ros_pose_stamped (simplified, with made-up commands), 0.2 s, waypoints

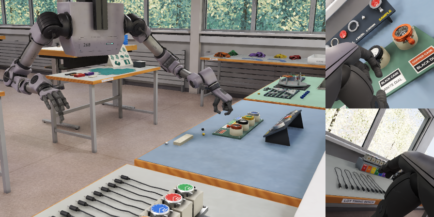R 363 -300 189, 61 13 -78, 79 -16 59, 96, tips 15 -12 123, 26 105 124, 5 106 125, -16 106 122, -40 102 103. L 418 530 67, 0 1 -100, -91 -41 0, 12, tips 15 -27 108, 23 -65 110, 5 -43 74, -11 -40 66, -27 -37 59. Base. Camera 1738 -786 563, -79 56 -24, 58 82 1
right_pose: {position: {x: 0.3631, y: -0.3002, z: 0.1895}, orientation: {x: 0.705, y: 0.629, z: 0.286, w: 0.163}}
right_gripper: {position: 0.0960}
right_thumb: {thumb_x: 0.0150, thumb_y: -0.0121, thumb_z: 0.1231}
right_index: {index_x: 0.0259, index_y: 0.1054, index_z: 0.1244}
right_middle: {middle_x: 0.0050, middle_y: 0.1063, middle_z: 0.1253}
right_ring: {ring_x: -0.0161, ring_y: 0.1062, ring_z: 0.1217}
right_little: {little_x: -0.0397, little_y: 0.1020, little_z: 0.1032}
left_pose: {position: {x: 0.4180, y: 0.5305, z: 0.0672}, orientation: {x: -0.839, y: 0.545, z: 0.004, w: 0.002}}
left_gripper: {position: 0.0120}
left_thumb: {thumb_x: 0.0150, thumb_y: -0.0273, thumb_z: 0.1082}
left_index: {index_x: 0.0225, index_y: -0.0651, index_z: 0.1100}
left_middle: {middle_x: 0.0050, middle_y: -0.0435, middle_z: 0.0739}
left_ring: {ring_x: -0.0113, ring_y: -0.0402, ring_z: 0.0658}
left_little: {little_x: -0.0270, little_y: -0.0375, little_z: 0.0593}
base: {forward: 0.0000, left: 0.0000, turn_left: 0.000}

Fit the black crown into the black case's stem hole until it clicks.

right_pose: {position: {x: 0.3633, y: -0.3001, z: 0.1896}, orientation: {x: 0.704, y: 0.629, z: 0.286, w: 0.163}}
right_thumb: {thumb_x: 0.0150, thumb_y: -0.0120, thumb_z: 0.1231}
left_pose: {position: {x: 0.4121, y: 0.4737, z: 0.0672}, orientation: {x: -0.782, y: 0.623, z: -0.001, w: -0.002}}
left_gripper: {position: 0.0119}
left_thumb: {thumb_x: 0.0149, thumb_y: -0.0275, thumb_z: 0.1082}
left_index: {index_x: 0.0225, index_y: -0.0657, index_z: 0.1093}
left_middle: {middle_x: 0.0050, middle_y: -0.0435, middle_z: 0.0740}
left_ring: {ring_x: -0.0114, ring_y: -0.0402, ring_z: 0.0659}
left_little: {little_x: -0.0271, little_y: -0.0375, little_z: 0.0594}
base: {forward: -0.0001, left: 0.0000, turn_left: 0.000}
